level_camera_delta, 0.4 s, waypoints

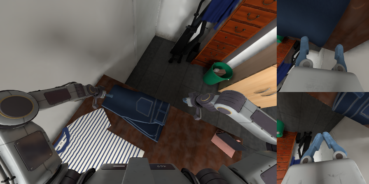R 295 550 162, -8 94 33, -97 1 -25, 0. L -227 617 227, 23 94 26, -90 10 42, 72. Base. Head 0 69. Camera 1325, 0 93 36, 100 0 0

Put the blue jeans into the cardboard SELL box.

R500500500500500500500 L505512503500506497500 E500500
